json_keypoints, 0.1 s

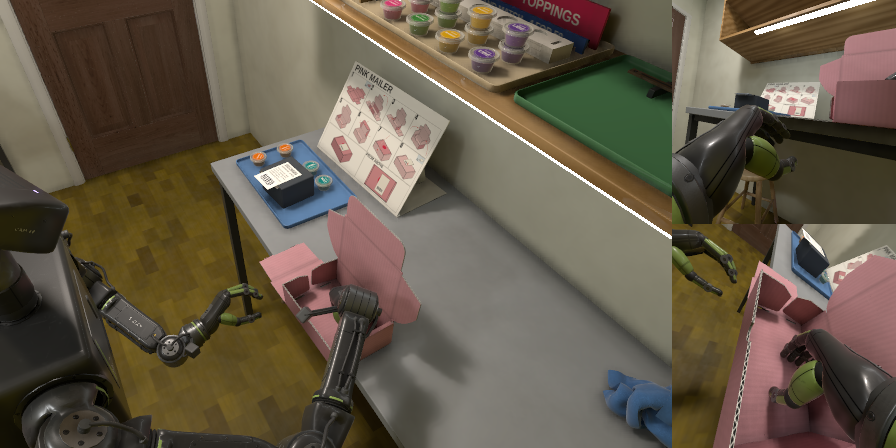R 550 -34 817, 4 -1 -100, 32 95 0, 51, tips 14 15 124, 21 80 125, 4 81 125, -12 81 121, -27 83 109. L 417 158 751, 92 -21 -33, -39 -61 -69, 30, tips 15 -24 124, 21 -69 125, 4 -69 125, -13 -70 122, -27 -72 109. Base. Camera 188 -631 1775, 37 63 -68, 87 -50 0
{"right": {"points": [546.2, -32.9, 937.3, 539.1, -67.7, 817.3, 561.8, -0.5, 817.4], "thumb": [14.4, 14.7, 124.3], "index": [20.7, 80.5, 125.1], "middle": [3.6, 80.8, 125.0], "ring": [-12.5, 80.6, 121.5], "little": [-27.5, 82.6, 109.2]}, "left": {"points": [307.0, 183.4, 790.6, 407.9, 143.3, 733.7, 427.1, 173.4, 768.2], "thumb": [15.3, -24.4, 124.2], "index": [21.1, -69.4, 125.1], "middle": [4.4, -68.8, 125.3], "ring": [-12.7, -69.8, 121.6], "little": [-27.3, -72.3, 109.4]}, "base": [0.0, 0.0, 0.000]}

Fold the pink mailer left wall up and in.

{"right": {"points": [545.1, -34.3, 925.0, 535.8, -73.2, 805.4, 561.1, 0.1, 804.8], "thumb": [19.9, 10.5, 125.0], "index": [19.9, 83.6, 125.3], "middle": [3.6, 80.8, 124.9], "ring": [-12.5, 80.8, 121.5], "little": [-27.5, 82.5, 109.1]}, "left": {"points": [308.3, 183.6, 790.6, 409.1, 143.5, 733.6, 428.4, 173.7, 768.3], "thumb": [15.4, -24.1, 124.3], "middle": [4.4, -69.3, 125.5], "little": [-27.3, -72.2, 109.4]}}
